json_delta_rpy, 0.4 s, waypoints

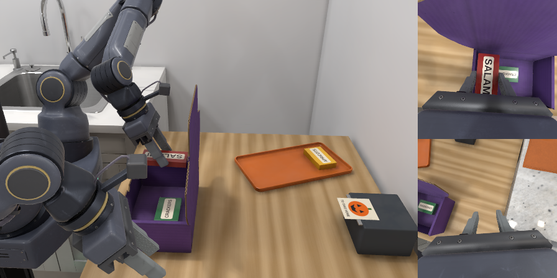R 428 -397 180, 52 19 -83, 35 -94 0, 40. L 382 -14 122, 47 0 -88, 1 -100 0, 50. Base. Camera 529 -783 596, -4 87 -48, 100 5 0

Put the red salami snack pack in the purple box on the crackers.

{"right": {"position": {"x": 0.1, "y": 0.0, "z": 0.0}}, "left": {"position": {"x": 5.0, "y": -77.2, "z": 0.2}, "rotation": {"roll": -0.1, "pitch": 0.0, "yaw": 0.1}, "grip": 0.44}, "base": {"forward": -0.2, "left": 0.0, "turn_left": 0.0}}
